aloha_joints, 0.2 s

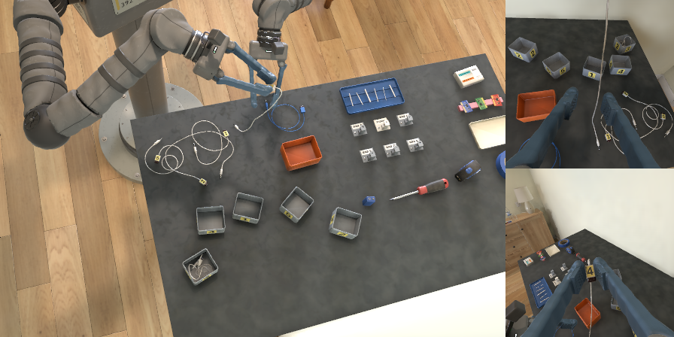R joints 89 30 -62 120 70 -83 -101, 579 42 1287, 77 55 -32, 58 -81 0, 13. L joints 45 43 -36 133 81 -96 -123, 528 108 1054, 61 -46 -64, -61 -80 0, 36. Camera 941 -390 2226, -22 28 -93, 60 80 10
[0.781, 0.750, -0.635, 2.323, 1.407, -1.681, -2.152, 0.29, 1.554, 0.516, -1.086, 2.092, 1.215, -1.453, -1.766, 0.10]

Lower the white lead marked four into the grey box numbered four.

[0.784, 0.727, -0.645, 2.310, 1.404, -1.678, -2.175, 0.29, 1.567, 0.514, -1.078, 2.086, 1.220, -1.456, -1.761, 0.00]
